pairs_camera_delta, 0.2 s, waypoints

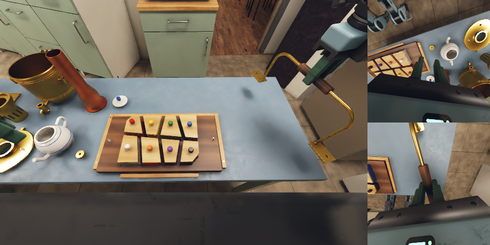R 331 -113 358, 0 52 85, 96 -24 14, 19. L -325 18 262, -1 52 86, -87 -43 25, 26. Base. Head 0 58. Camera 1198, 0 -52 -85

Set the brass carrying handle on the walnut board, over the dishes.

R: position x=-64 y=+10 z=-11 rotation rx=+0.0 ry=-7.1 rz=-11.5 grip=-19 | L: position x=+0 y=+0 z=+0 rotation rx=+0.0 ry=+0.0 rz=+0.0 | base forward=+0 left=+0 turn_left=+0.0 | head pan=-0.1 tilt=+0.0
